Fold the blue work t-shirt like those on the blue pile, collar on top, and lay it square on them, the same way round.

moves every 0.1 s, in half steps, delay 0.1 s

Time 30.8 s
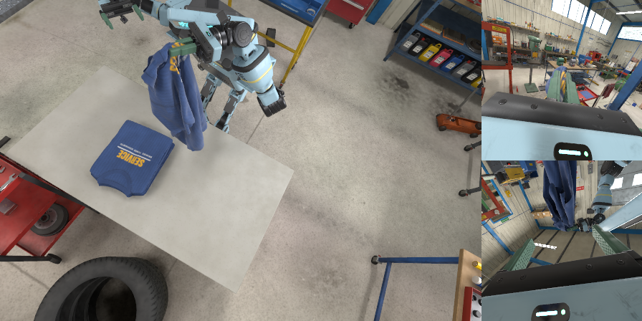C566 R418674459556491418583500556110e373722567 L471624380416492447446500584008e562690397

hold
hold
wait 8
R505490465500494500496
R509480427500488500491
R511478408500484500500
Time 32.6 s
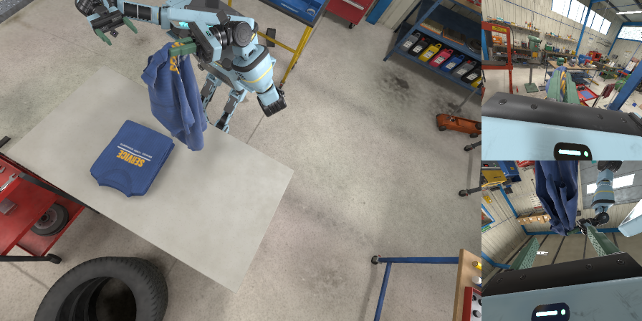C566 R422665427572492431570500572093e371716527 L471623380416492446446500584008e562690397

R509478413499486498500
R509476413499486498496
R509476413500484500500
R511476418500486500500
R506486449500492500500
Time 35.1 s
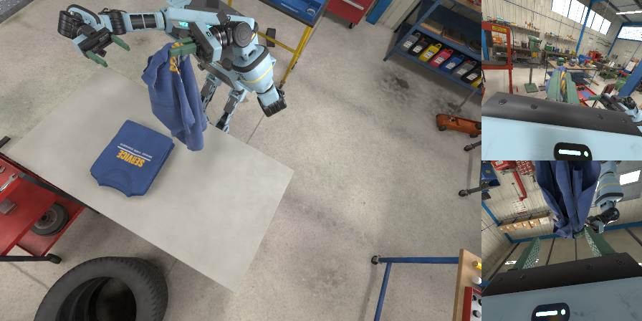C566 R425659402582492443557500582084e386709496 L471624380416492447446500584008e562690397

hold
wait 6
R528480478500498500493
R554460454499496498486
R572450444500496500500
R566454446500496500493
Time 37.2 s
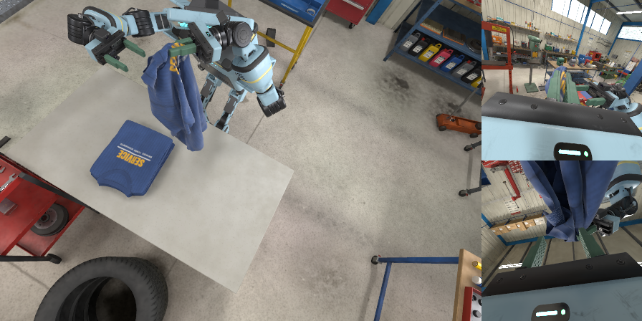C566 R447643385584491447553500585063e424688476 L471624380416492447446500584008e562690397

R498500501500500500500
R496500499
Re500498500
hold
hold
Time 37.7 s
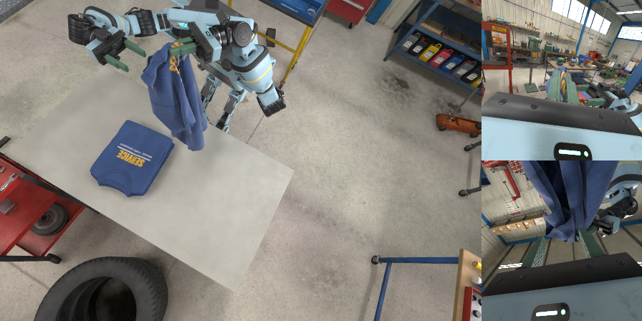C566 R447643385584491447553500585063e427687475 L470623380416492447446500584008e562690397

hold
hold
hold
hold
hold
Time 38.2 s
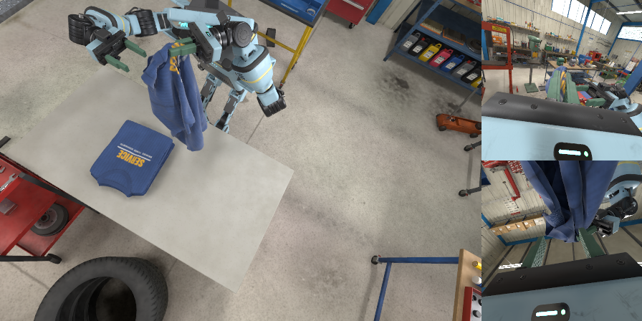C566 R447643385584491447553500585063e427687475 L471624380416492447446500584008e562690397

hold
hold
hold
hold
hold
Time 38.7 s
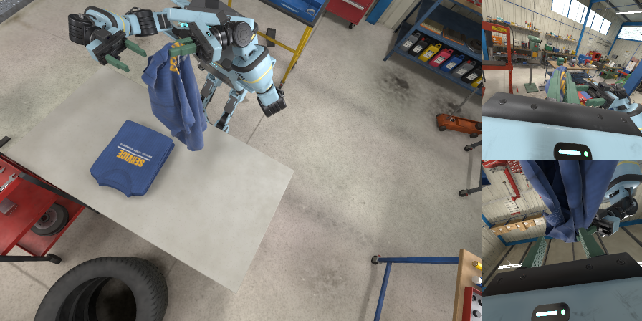C566 R447643385584491447553500585063e427687475 L471624380416492447446500584008e562690397

hold
hold
hold
hold
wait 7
R500498500
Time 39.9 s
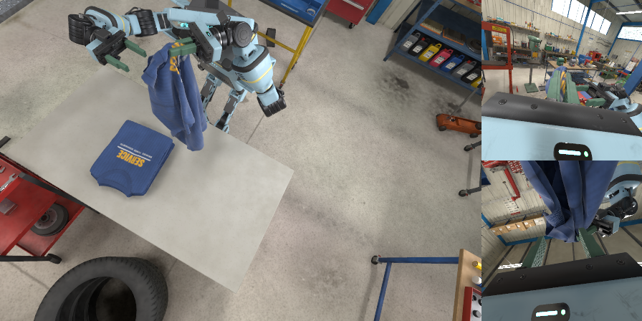C566 R447643385584491447553500585063e427687475 L471624380416492447446500584008e562690397

R497494503
R493492504500502500500e483502506
R491488505e476506510
R490486508498504501500e466506511
R489482510498506501500e461506515
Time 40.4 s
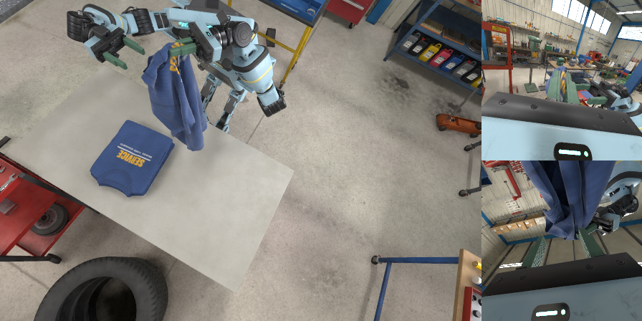C566 R445641386584491446554500584063e424687476 L471623380416492447446500584008e562690397

R487488513500506500500e453510516
R489484518500504500500
R490490520500504500500
R493494523500506500500
R494498525500506500500
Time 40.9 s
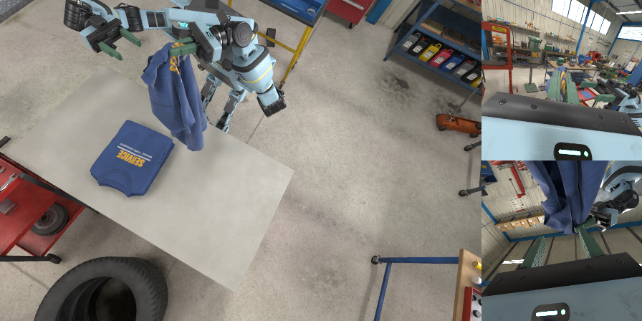C566 R443638390581491442558501581063e412689481 L471624380416492447446500584008e562690397

R494502527500504500500
R499504528500504500500
R503508527500504500500
R503512527
R504512524500502500500
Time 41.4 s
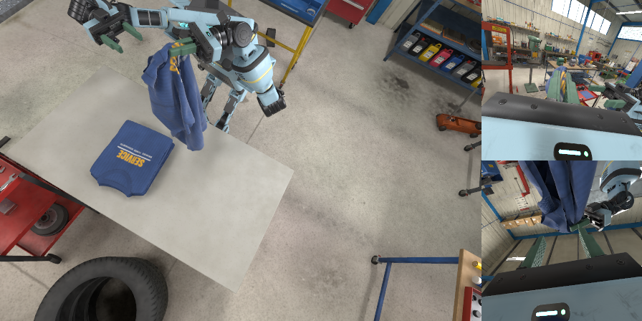C566 R442639398578491438562501579063e397695490 L471624380416492447446500584008e562690397

R504510520
R503510516
R501508510502500499500
hold
R501500502
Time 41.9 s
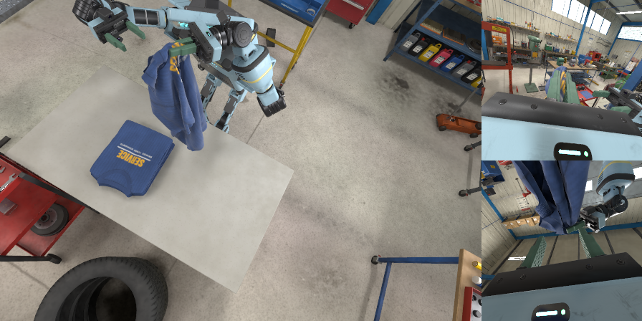C566 R443641401578491437563500578063e393697494 L471624380416492447446500584008e562690397

R503500501
hold
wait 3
R499498503
hold
hold
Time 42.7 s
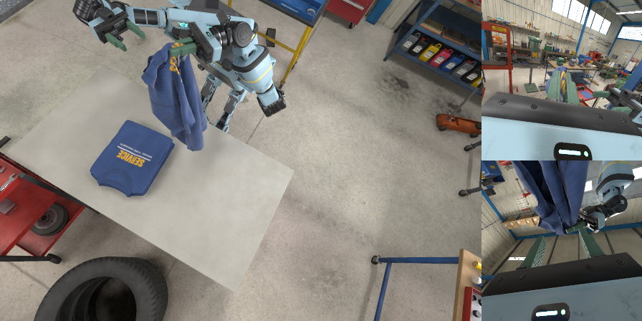C566 R443641401578491438563500578063e392697494 L471624380416492447446500584008e562690397

hold
R501500497 L497500509
R503500497 L494500519
R504500499 L493498523
R504500499 L494498525
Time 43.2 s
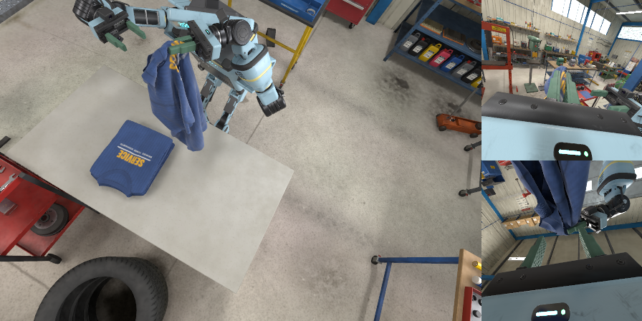C566 R443641401578491438563500578063e393697494 L470624383416492446446500584008e561689398

R503500497 L494498525
R503500497 L493500523
R503500497 L492500522
R504500499 L493498523
R504500499 L493498523
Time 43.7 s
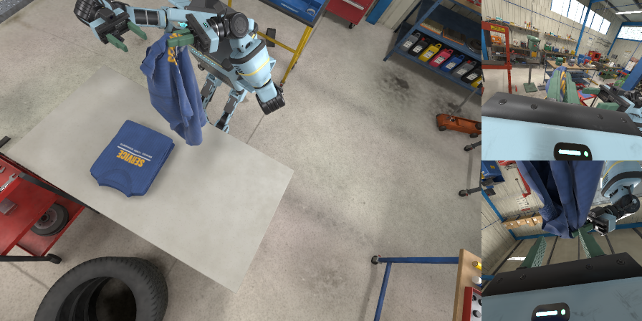C566 R444641400578491438563500578063e393696493 L468624389416492446446500584008e560688398

R503500497 L493500523
R503500497 L493500523
R503500497 L493500523
R504500499 L493498523
R505500496 L494498521
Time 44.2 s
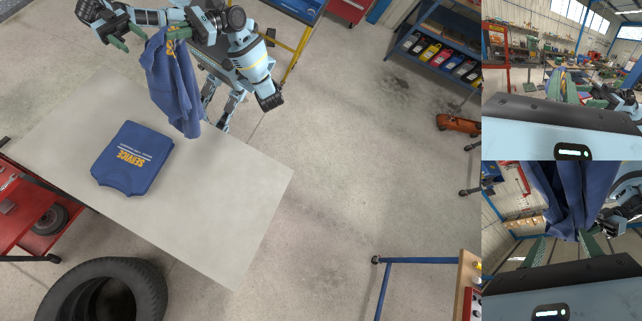C566 R445641400578491438563500578063e394696493 L466624395416492446446500584008e559686399

R510500492 L498500513
R517500488 L499500504
R520500485
R520500483
R518500485
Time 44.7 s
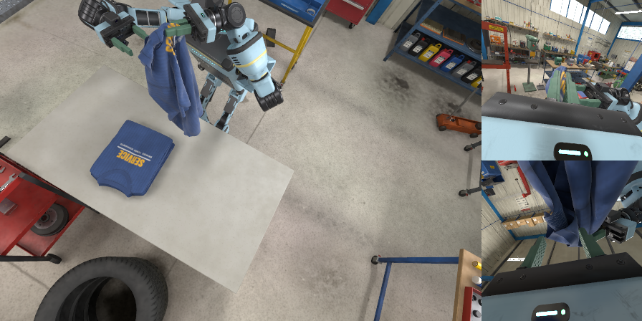C566 R449641396578491438563500578063e397696490 L466624397416492446446500584008e558685400

R518500485
R518500485
R519500487
R512500492
hold
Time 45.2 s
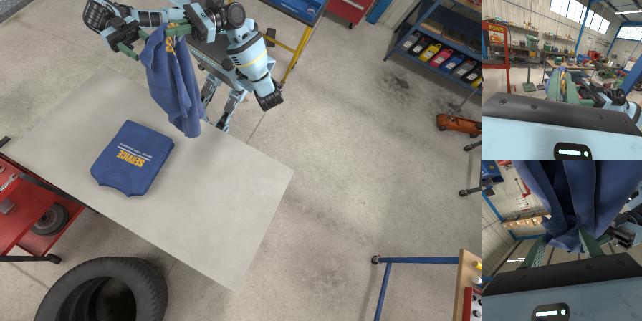C566 R454641393578491438563500578063e400695487 L466624397416492446446500584008e558685400

hold
hold
hold
hold
hold
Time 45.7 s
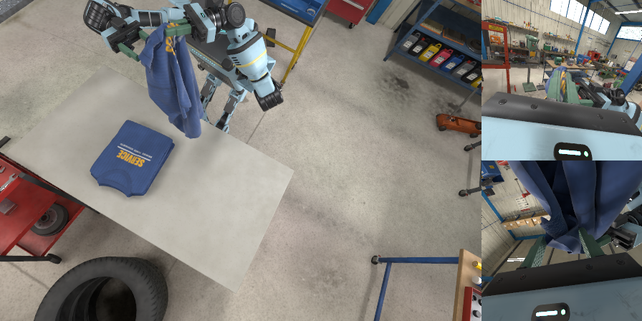C566 R454641393578491438563500578063e400695487 L466624397416492446446500584008e558685400

hold
hold
hold
hold
hold
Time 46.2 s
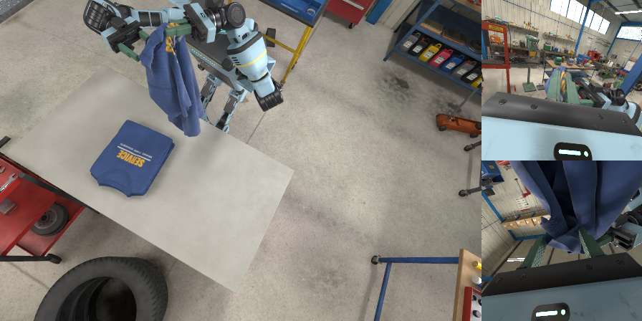C566 R454641393578491438563500578063e400695487 L466624397416492446446500584008e558685400

hold
hold
hold
hold
hold
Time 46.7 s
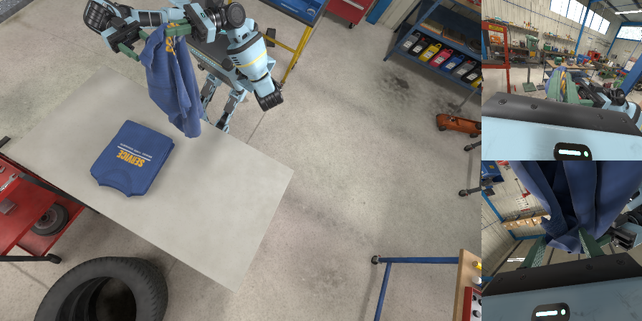C566 R454641393578491438563500578063e400695487 L466624397416492446446500584008e558685400

hold
hold
hold
hold
hold
hold
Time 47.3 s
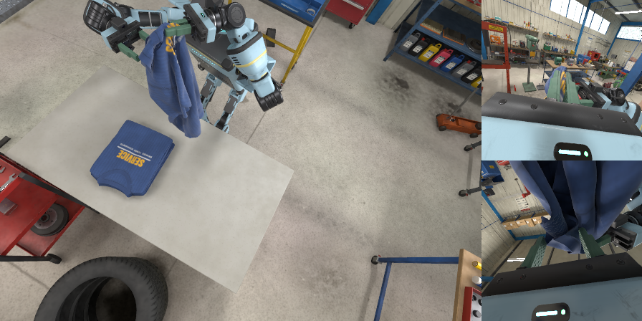C566 R454641393578491438563500578063e400695487 L466624397416492446446500584008e558685400

hold
hold
R507498496498500501495
R512498492498500501481
R511500494500500500500
R504500499500500500497
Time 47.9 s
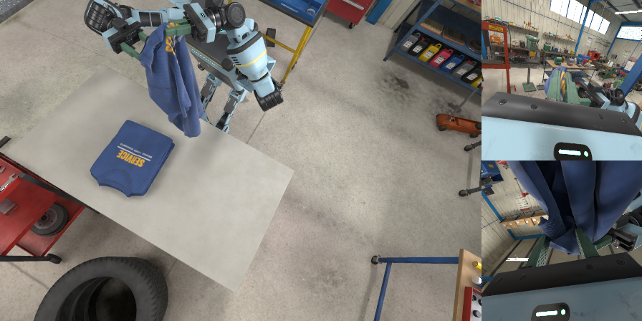C566 R455641392578491438563501578045e401695486 L466624397416492446446500584008e558685400

R500500500500500500490
R498500501500500500490
R500500500500500500495
hold
hold
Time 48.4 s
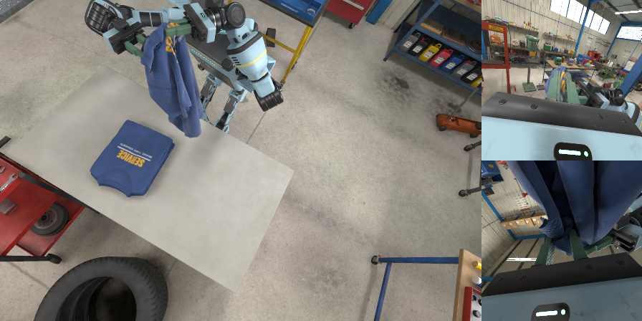C566 R455641392578491438563501578029e402695486 L466624397416492446446500584008e558685400

hold
hold
hold
hold
hold
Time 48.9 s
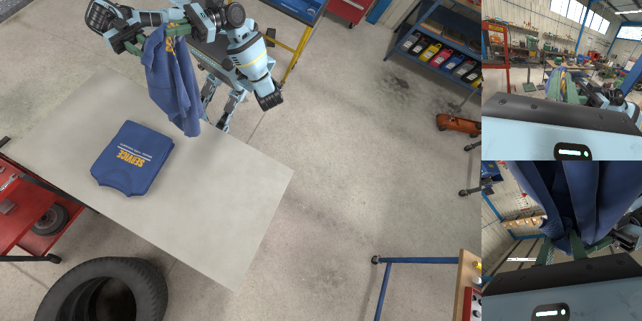C566 R455641392578491438563501578029e402695486 L466624397416492446446500584008e558685400

hold
hold
hold
hold
hold
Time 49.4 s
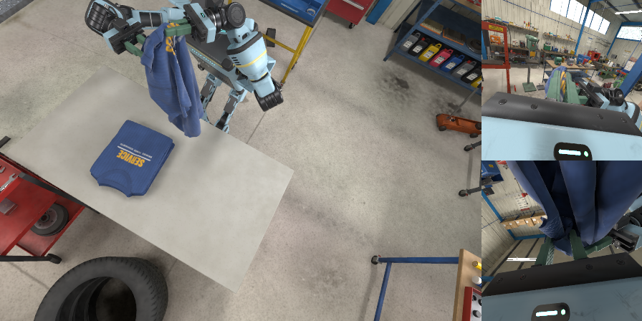C566 R455641392578491438563501578029e401695486 L466624397416492446446500584008e558685400

hold
hold
hold
hold
hold
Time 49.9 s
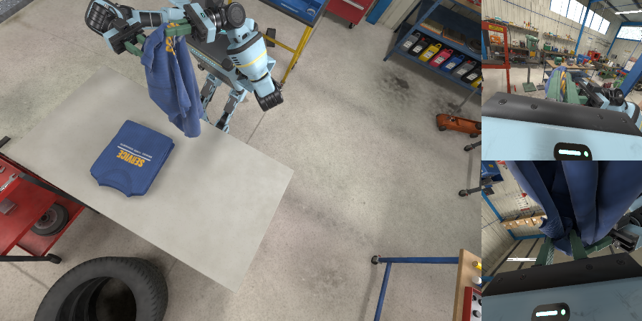C566 R455641392578491438563501578029e402695486 L466624397416492446446500584008e558685400

hold
hold
hold
hold
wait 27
R500500500500500500490
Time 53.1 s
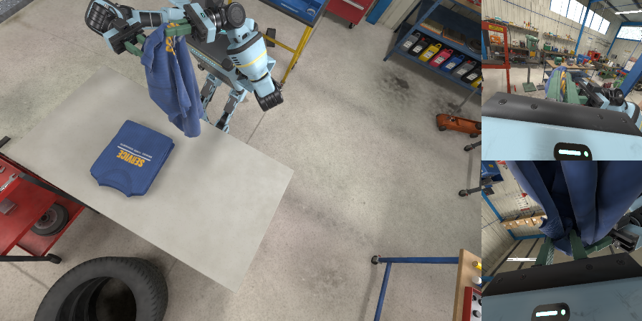C566 R455641392578491438563501578029e402695486 L466624397416492446446500584008e558685400

R500500500500500500490
R500500500500500500492
hold
R500500500500500500493
R500500500500500500493
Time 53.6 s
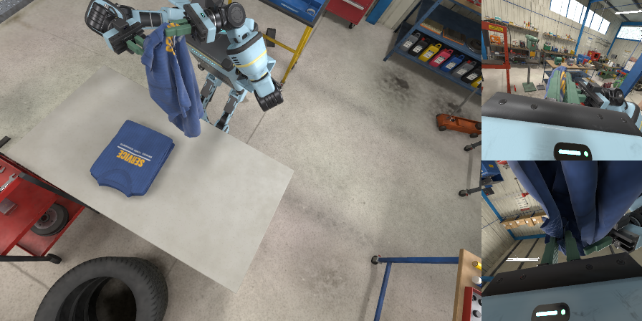C566 R455641392578491438563501578008e402695486 L466624397416492446446500584008e558685400

hold
hold
hold
hold
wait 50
L500500500500500500516
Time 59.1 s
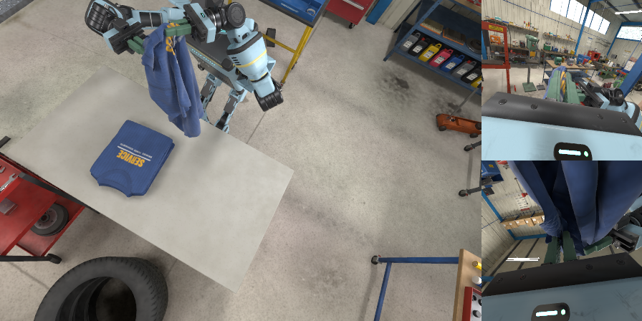C566 R455641392578491438563501578007e402695486 L466624397416492446446500584008e558685400

hold
hold
hold
L500500500500500500524
hold
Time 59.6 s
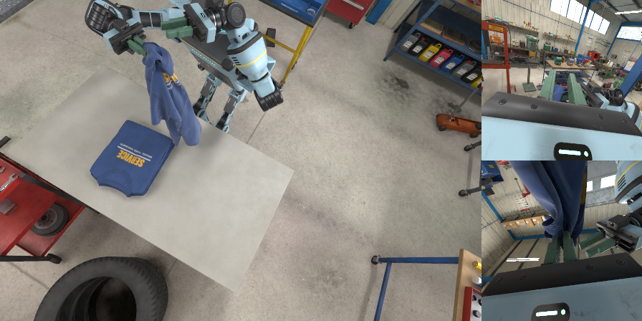C566 R455641392578491438563501578007e402695486 L466623397416492446446500584030e558685400

hold
hold
L500500500500500500524
hold
hold
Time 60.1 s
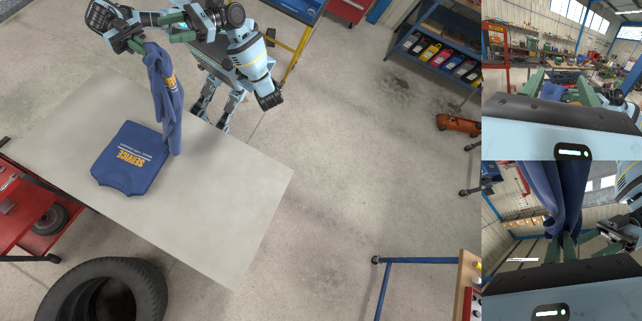C566 R455641392578491438563501578007e402694486 L466623397416492446446500584069e558685400

hold
R499496503 L513498500500506500504
R497490503 L533490497501516502500
R495484504 L552484493501524502504
R497484503 L559484493500528500500e546522491
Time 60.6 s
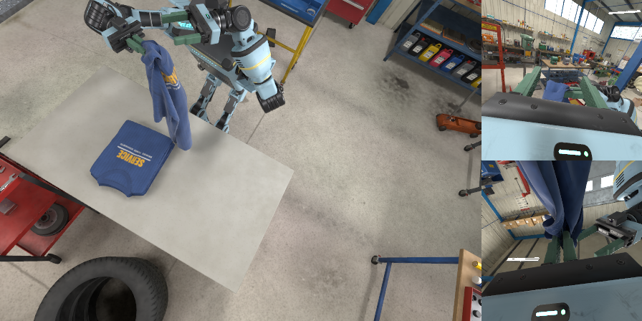C566 R455640392578491438563501578007e402694486 L470622397412492453453500588080e560687399

R495484504 L557486494500528500505
R493484504 L556484496498526501500
R499482503499504498500 L555496488498526501500
R510478499499510496500 L554518471501526502500
R521474495499516496500 L554536459501528502500
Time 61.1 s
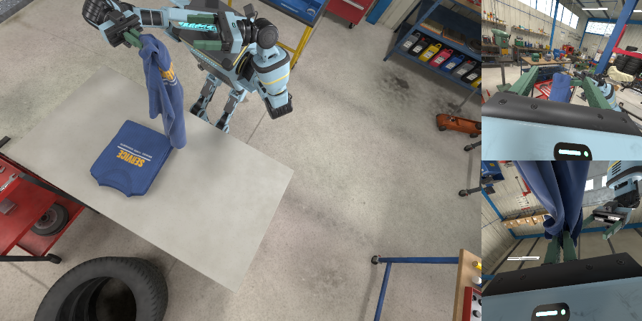C566 R454636393576490436564500577007e403691487 L485620394403492477476500597085e570693397

R523474494497518497500 L555542456500528500500
R523474494497518497500 L554542459500526500500
R520476496497518497500 L552542459500526500500
R520474497497516497500 L552542459498526501500
R521474495499516496500 L554542459498526501500
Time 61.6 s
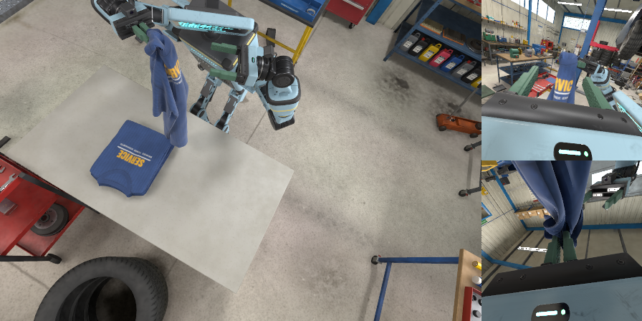C566 R460629392565487425575500566007e404685490 L500631383400491502502500600085e577708393

R523476494499516496500 L551544458501526502500
R523480494497514497500 L544548460501524502500
R521482495495512497500 L537552460501524504500
R523482494497510497500 L537552458501524504500
R523480494497510497500 L537552458501522504500
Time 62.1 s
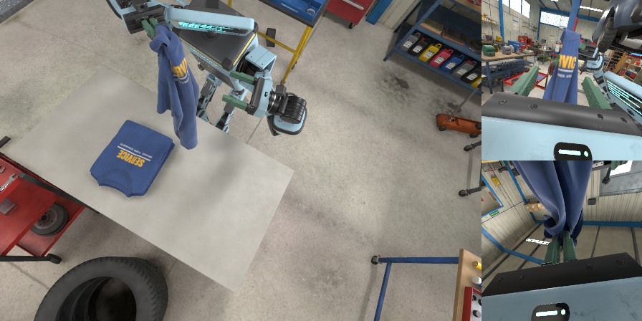C566 R466623391555483418583500556007e409676494 L512643372404488525525500597085e579718391

R523480494497510499500 L539552459501522502500
R524480496497512499500 L539552459501524502500
R524480496497512497500 L537552460501524504500
R516484497495508497500 L528542470501518504500
R508492497497504499500 L515520487
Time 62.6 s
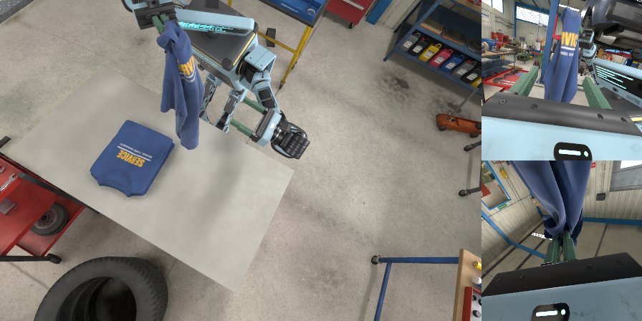C566 R473618389547480414588500548007e418667498 L523657361412485544545500589085e576721390

hold
L499498503499500498500
hold
hold
hold
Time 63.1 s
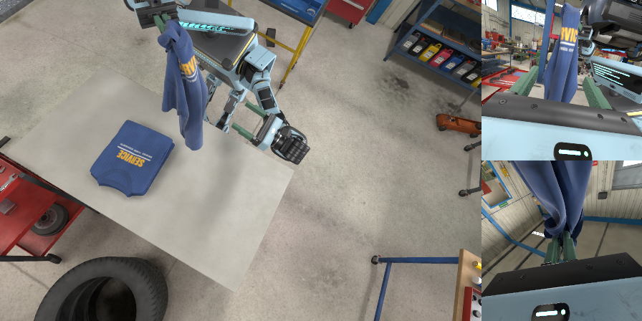C566 R473618389546479414588500547007e420666499 L524658360413485546547500588085e575721390

hold
hold
hold
hold
hold
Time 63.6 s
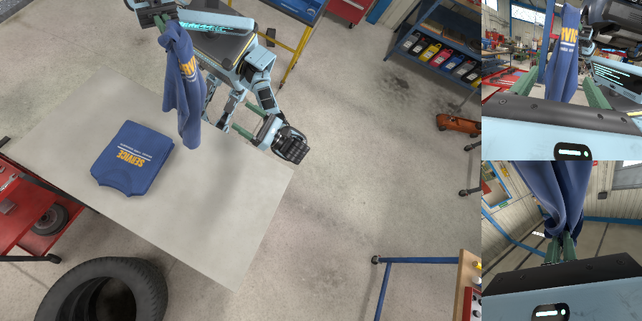C566 R473618389546479414588500547007e420666499 L524658360413485546547500588085e575721390

hold
hold
hold
hold
hold
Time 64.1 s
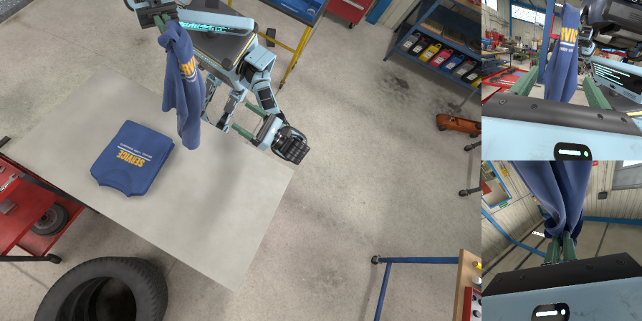C566 R473618389546479414588500547007e420666499 L524658360413485546547500588085e575721390

hold
hold
hold
hold
hold
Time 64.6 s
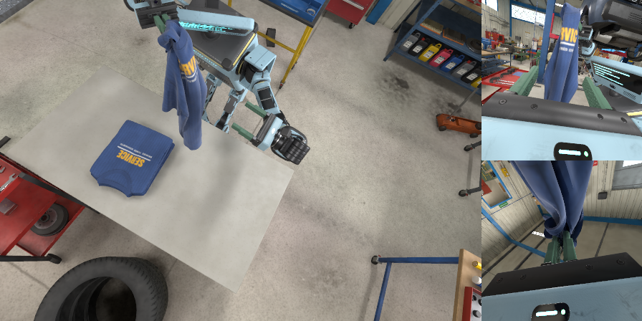C566 R473618389546479414588500547007e420666499 L524658360413485546547500588085e575721390

hold
hold
hold
hold
hold
